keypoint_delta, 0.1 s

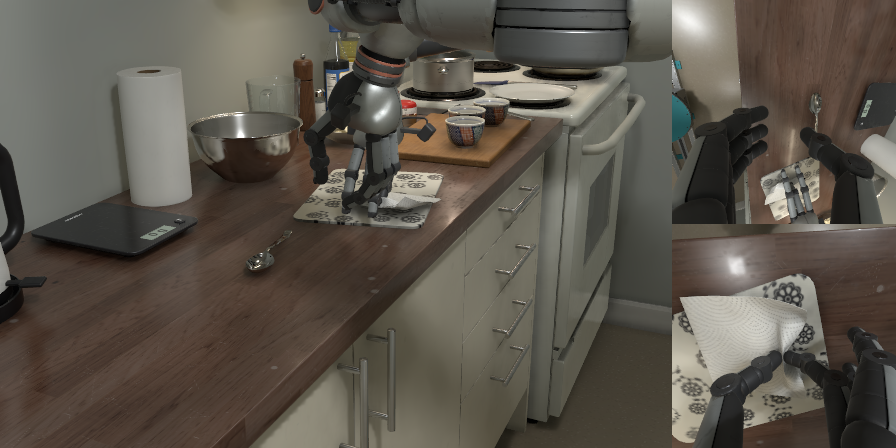R 62 430 1300, -3 100 -6, -45 -7 -89, 0, tips 0 -11 143, 23 78 145, 0 7 144, -23 78 145. L -1 311 999, -30 94 15, -83 -34 44, 37, tips 0 28 144, 23 -26 147, 0 -26 147, -23 -26 146. Base. Camera 465, -1 35 94, 100 2 0

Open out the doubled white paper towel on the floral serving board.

R495510494509499514509501514t500505498i500500500m500492497r500500500 L499500499505502499497499503t500500500i500500500m500500500r500500500 B500500500
